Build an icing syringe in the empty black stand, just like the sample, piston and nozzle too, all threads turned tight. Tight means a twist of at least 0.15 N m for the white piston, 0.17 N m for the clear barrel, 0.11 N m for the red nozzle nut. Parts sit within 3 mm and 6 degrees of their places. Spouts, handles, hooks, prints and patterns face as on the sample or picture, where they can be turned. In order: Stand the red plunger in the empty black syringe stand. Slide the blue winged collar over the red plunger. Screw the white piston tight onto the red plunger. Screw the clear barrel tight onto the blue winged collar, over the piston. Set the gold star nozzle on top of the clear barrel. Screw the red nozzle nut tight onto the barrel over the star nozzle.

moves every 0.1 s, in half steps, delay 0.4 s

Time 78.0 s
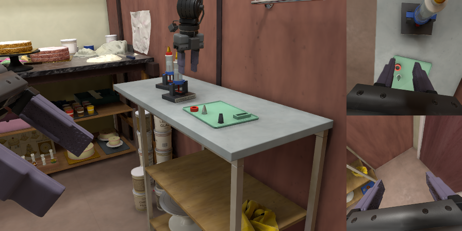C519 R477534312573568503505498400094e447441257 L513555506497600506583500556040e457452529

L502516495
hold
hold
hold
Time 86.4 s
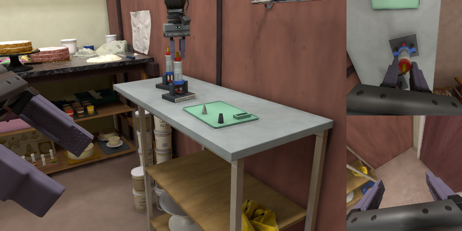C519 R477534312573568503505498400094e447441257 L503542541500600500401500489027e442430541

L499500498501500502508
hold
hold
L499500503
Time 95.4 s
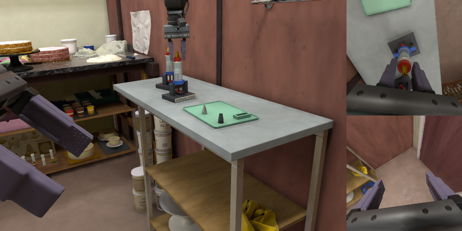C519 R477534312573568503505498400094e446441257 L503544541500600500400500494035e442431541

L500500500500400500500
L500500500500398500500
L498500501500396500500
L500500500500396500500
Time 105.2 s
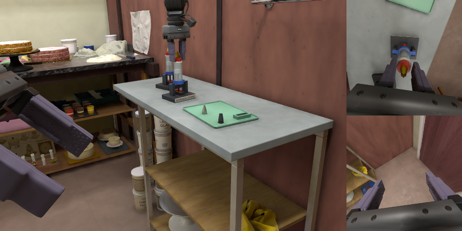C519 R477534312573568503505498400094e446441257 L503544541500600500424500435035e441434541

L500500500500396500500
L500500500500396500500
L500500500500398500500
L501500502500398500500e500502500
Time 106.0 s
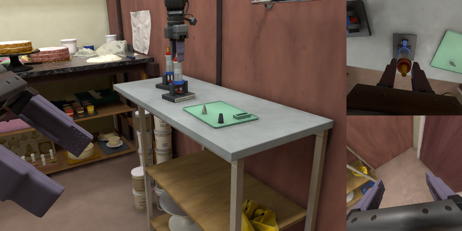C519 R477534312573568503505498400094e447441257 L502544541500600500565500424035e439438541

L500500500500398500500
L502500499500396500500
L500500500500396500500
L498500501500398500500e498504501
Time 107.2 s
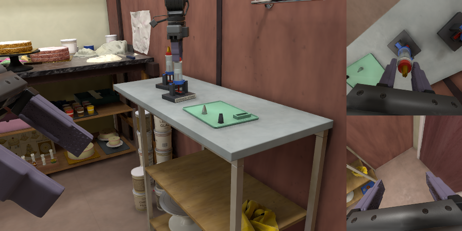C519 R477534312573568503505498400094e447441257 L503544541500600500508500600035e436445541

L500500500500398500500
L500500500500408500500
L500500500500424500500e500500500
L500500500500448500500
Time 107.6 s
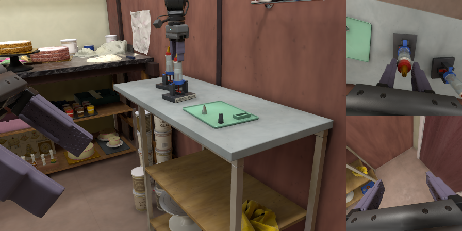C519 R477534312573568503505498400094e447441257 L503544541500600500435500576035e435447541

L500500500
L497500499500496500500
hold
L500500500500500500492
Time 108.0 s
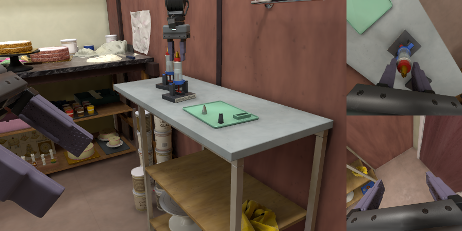C519 R477534312573568503505498400094e447441257 L503544541500600500404500528035e435447541

hold
hold
hold
hold
hold
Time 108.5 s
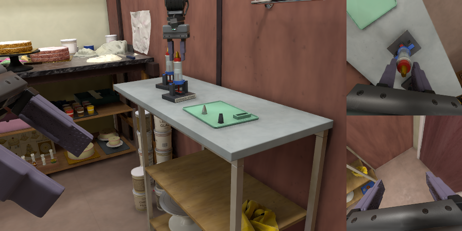C519 R477534312573568503505498400094e447441257 L503544541500600500403500526035e435447541

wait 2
L500500500500526500500
L500500500500556500500
L500500500500580500500
L500500500500596500500
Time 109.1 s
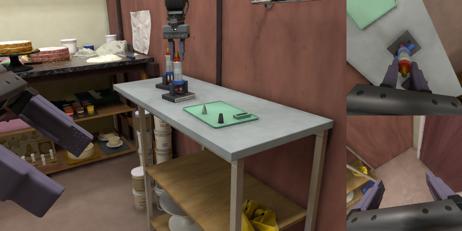C519 R477534312573568503505498400094e447441257 L503544541500600500403500526028e435447541

L500500500500602500500
L500500500500604500500
L500500500500604500500e509486501
L500500500500604500500
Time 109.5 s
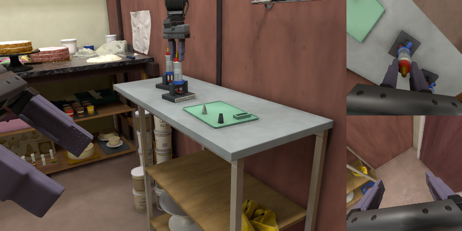C519 R477534312573568503505498400094e447441257 L503544541500600500426500567028e435447541

L502500499500604500500
L500502500500604500500
L500500500500604500500
L500500500500604500500
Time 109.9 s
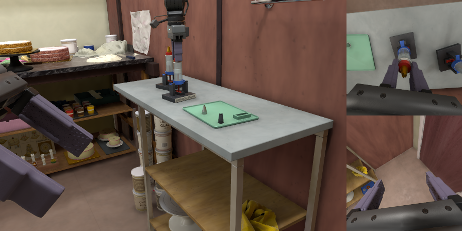C519 R477534312573568503505498400094e447441257 L503544541500600500496500600028e436444541

L500500500500604500500e506490500
L500500500500604500500
L500502500500604500500
L500500500500604500500
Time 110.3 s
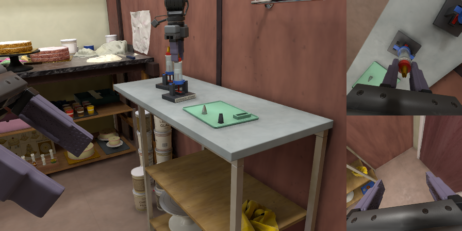C519 R477534312573568503505498400094e447441257 L503544541500600500568500573028e436443542

L500500500500604500500e506486500
L500500500500604500500
L500500500502604499500
L500502500502604499500
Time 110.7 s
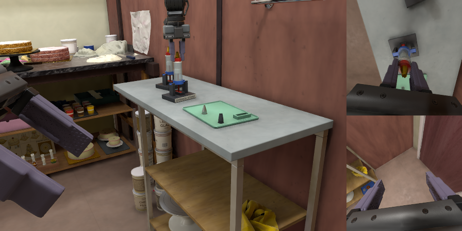C519 R477534312573568503505498400094e446441257 L503544541500600500600500502028e437441541

L500502500500604500500
L500502500500604500500e510484499
L500502500500604500500
L500502500500604500500
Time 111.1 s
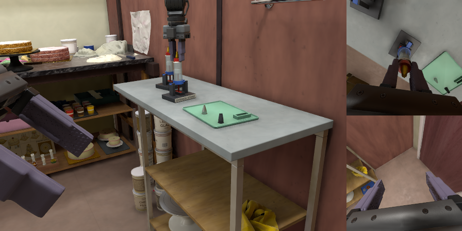C519 R477534312573568503505498400094e447441257 L503544541500600500571500430028e438439541

L498502501500604500500
L498502501500604500500
L498502501500604500500
L500500500500602500500
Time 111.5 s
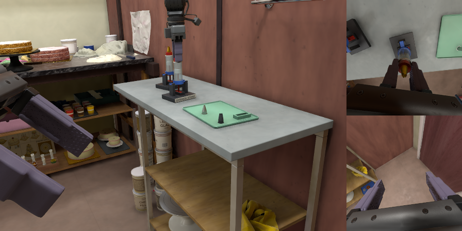C519 R477534312573568503505498400094e447441257 L503544541500600500500500400028e440436541

L500500500500588500500
L501500497500568500500e508488497
L499500498500538500500
L500500500
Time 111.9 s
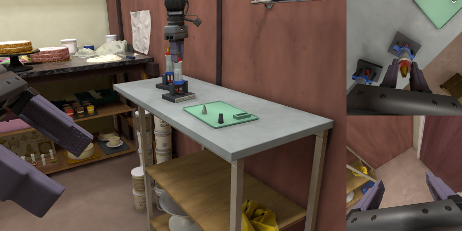C519 R477534312573568503505498400094e447441257 L502544541500600500429500430027e441434541

hold
L500500500500500500495
hold
hold
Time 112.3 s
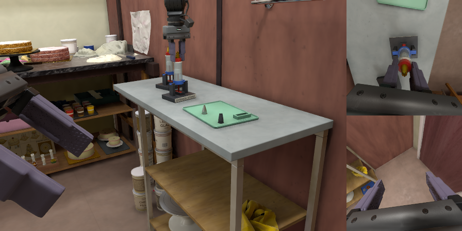C519 R477534312573568503505498400094e447441257 L503544541500600500407500464028e442432541

hold
L500500500500502500500
L500500500500516500500
L500500500500526500500
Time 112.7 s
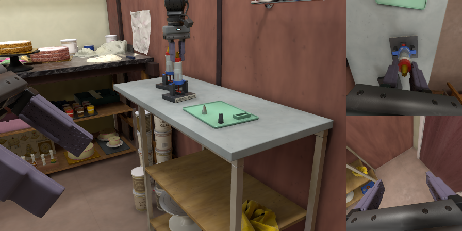C519 R477534312573568503505498400094e447441257 L503544541500600500407500465027e442432541

L500500500500520500500
hold
hold
L500500500500528500500
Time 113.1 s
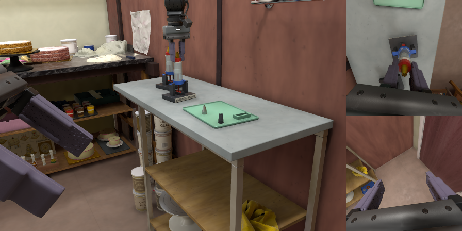C519 R477534312573568503505498400094e447441257 L503544541500600500403500474027e442432541

L500500500500550500500
L500500500500536500500
hold
hold
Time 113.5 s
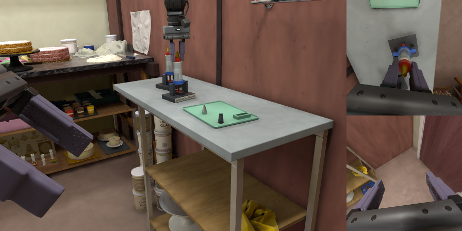C519 R477534312573568503505498400094e447441257 L503544541500600500402500480027e442432541

L500500500500504500512
hold
L500500500500502500500
hold
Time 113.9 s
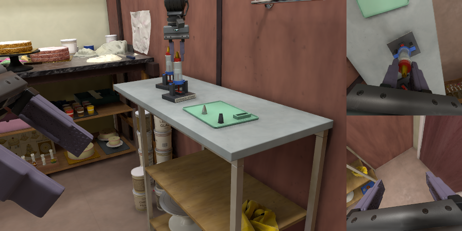C519 R477534312573568503505498400094e447441257 L503544541500600500400500501027e442431540

hold
hold
hold
hold
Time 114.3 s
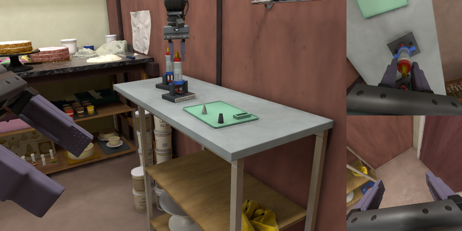C519 R477534312573568503505498400094e447441257 L503544541500600500400500501038e442431540

L500482500
L500464500
L500452500499494498500
L496446493500488494520
L481446481499472485500
L465454466499456479500
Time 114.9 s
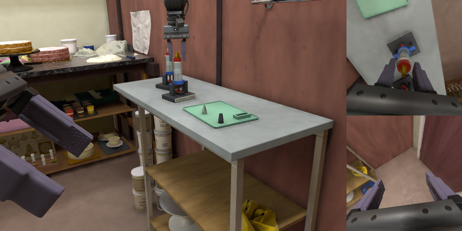C519 R477534311573568503505498400094e447441257 L503542541500600500400500502039e441429541

L451470456502446474500
L447482451507438470500
L443492450510436469500
L441496451511440471500
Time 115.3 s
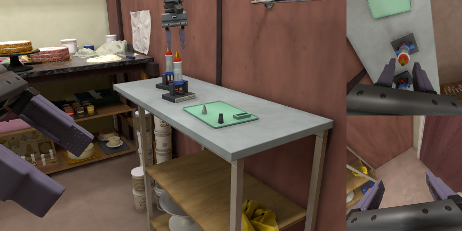C519 R477534312573568503505498400094e447441257 L500530538508600500401508486039e426427545

L453498461511448477500
L468498475509460484500
L485498486505478490500
L494500496
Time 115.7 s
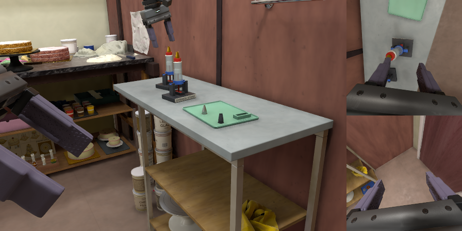C519 R477534312573568503505498400094e447441257 L487527527527595515422531445059e405432546

hold
L501500502501500502500
hold
hold
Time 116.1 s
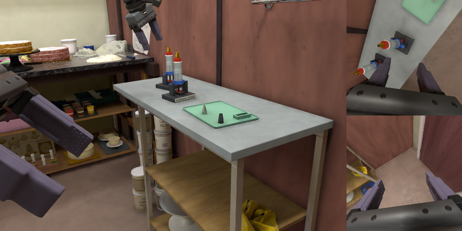C519 R477534312573568503505498400094e447441257 L481526522533590527442542431059e405433546

hold
hold
hold
hold
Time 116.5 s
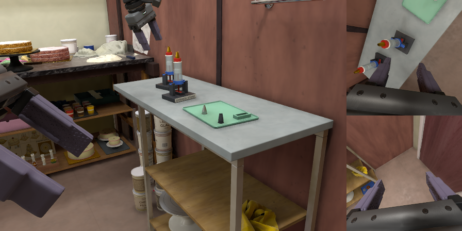C519 R477534312573568503505498400094e447441257 L481526523532591528441542431059e405432546

hold
hold
hold
hold
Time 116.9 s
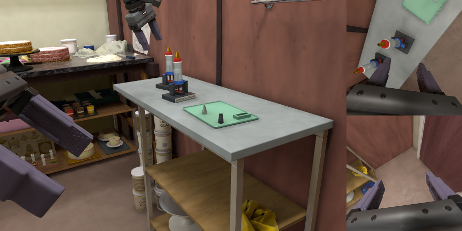C519 R477534312573568503505498400094e447441257 L481526523532591527441542431059e405432546

hold
hold
hold
hold
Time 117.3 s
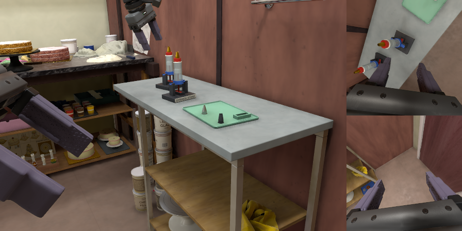C519 R477534312573568503505498400094e447441257 L481526523532591527441542431059e405432546

done
